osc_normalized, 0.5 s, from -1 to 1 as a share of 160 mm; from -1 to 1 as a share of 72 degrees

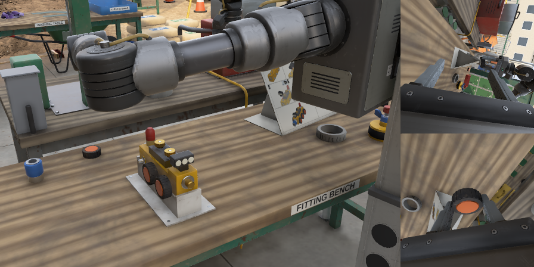R 499 -10 1098, 0 0 -100, 87 50 0, 55. L 513 317 1111, 26 -89 -38, -1 -40 92, 88. Base. Camera -399 967 1448, 66 -62 -42, -69 -73 -1

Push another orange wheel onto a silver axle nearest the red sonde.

[0.000, 0.000, 0.000, 0.000, 0.000, 0.000, 0.18, 0.661, 0.315, -0.581, 0.406, -0.243, 0.170, -0.59, 0.000, 0.000, 0.000]
